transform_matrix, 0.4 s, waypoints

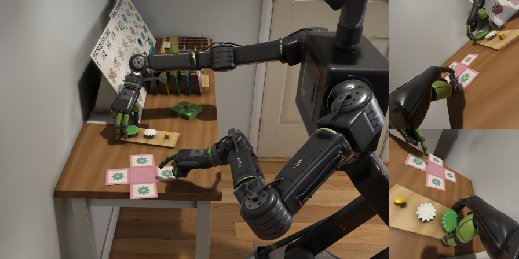R 639 -195 832, 1 2 -100, 37 93 3, 74, tips 15 2 125, 24 91 126, 6 92 126, -10 41 66, -21 39 60. L 458 60 819, 35 -7 -93, -91 19 -36, 0, tips 33 -78 95, 29 -110 121, 5 -40 64, -10 -38 58, -22 -37 55. Base. Camera 419 1108 1626, 0 -85 -52, -100 -1 2
right matrix: -0.928 0.373 0.010 0.639 0.373 0.928 0.023 -0.195 0.000 0.025 -1.000 0.832; gripper: 0.074; thumb: 0.015 0.002 0.125; index: 0.024 0.091 0.126; middle: 0.006 0.092 0.126; ring: -0.010 0.041 0.066; little: -0.021 0.039 0.060
left matrix: -0.205 -0.914 0.350 0.458 -0.979 0.191 -0.074 0.060 0.001 -0.358 -0.934 0.819; gripper: 0.000; thumb: 0.033 -0.078 0.095; index: 0.029 -0.110 0.121; middle: 0.005 -0.040 0.064; ring: -0.010 -0.038 0.058; little: -0.022 -0.037 0.055
base: 0.000 0.000 0.000

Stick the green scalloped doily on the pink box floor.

right matrix: -0.928 0.373 0.008 0.638 0.373 0.928 0.024 -0.194 0.001 0.025 -1.000 0.832; gripper: 0.059; thumb: 0.015 0.010 0.125; index: 0.024 0.084 0.126; middle: 0.006 0.087 0.126
left index: 0.029 -0.111 0.121; little: -0.021 -0.038 0.055
